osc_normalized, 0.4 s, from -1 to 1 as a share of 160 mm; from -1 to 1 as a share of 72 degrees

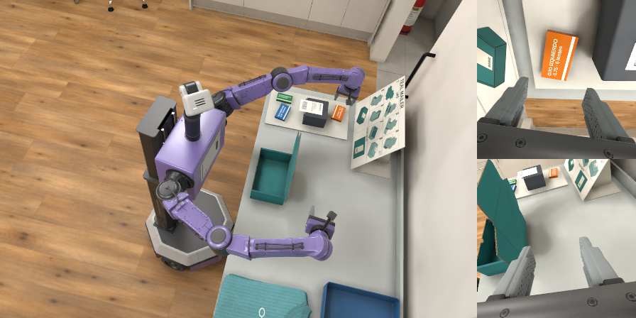R 631 -108 261, -6 86 -51, 100 7 0, 60. L 586 601 127, 0 21 -98, -100 1 0, 73. Base. Camera 485 -834 1630, -14 51 -85, 93 37 7

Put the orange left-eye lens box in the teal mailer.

[0.000, 0.000, 0.000, 0.000, 0.000, 0.000, -0.27, 0.008, -0.003, -0.360, 0.000, 0.000, 0.000, -0.55, 0.000, 0.000, 0.000]
